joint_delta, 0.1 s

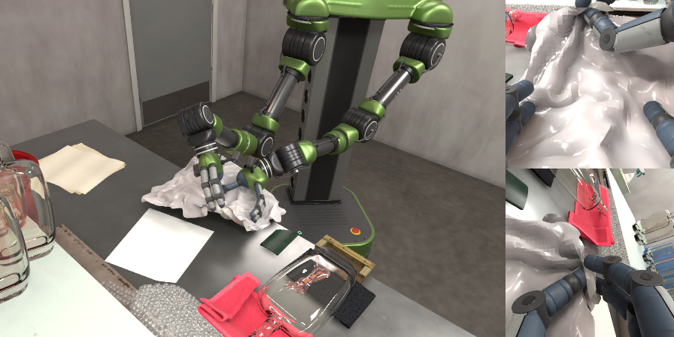R joints 43 36 94 39 -113 -15, 663 -538 846, 94 12 -32, 34 -37 87, 0, tips 0 -4 145, 12 3 146, -12 2 147. L joints -55 49 45 42 -28 53, 595 -490 776, 81 -51 -29, -55 -83 -9, 108, tips 0 63 145, 12 -62 147, -12 -62 147. Torso joints 335. Camera 1350 -570 1403, -83 13 -55, 11 99 7

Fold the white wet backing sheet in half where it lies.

R508503489522500488500t500521488i500485492m500482490 L500506487500502496498t500498500i500501500m500500500
